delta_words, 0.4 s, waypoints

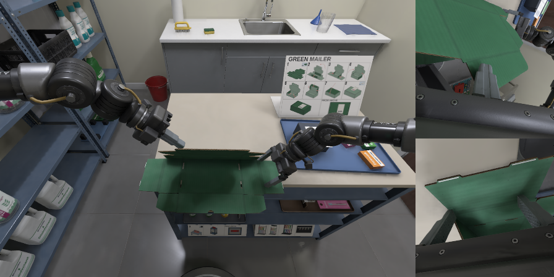R 229 623 385, -51 86 0, 0 0 -100, 110. L -81 406 343, 71 70 -7, 71 -71 0, 0. Base. Head 0 48. Camera 1521, 0 74 67, 100 0 0

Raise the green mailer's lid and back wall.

R down 7 near 1 tipaway 0 open 1 L left 1 up 14 away 46 tipaway 2 ccw 2 tipright 1 B500500500
